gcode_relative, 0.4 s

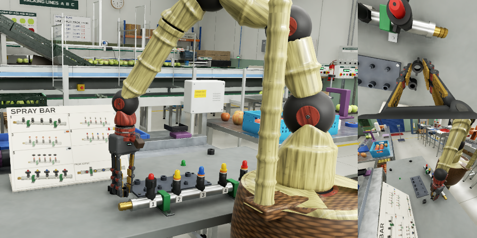R 449 342 900, 0 0 -100, -23 97 0, 32. Base. Camera -601 763 1337, 85 -50 -18, -50 -87 4

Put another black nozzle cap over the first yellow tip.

G91 G1 X-7.9 Y-9.3 Z64.8 A-0.2 B0.2 C39.4 S0.0
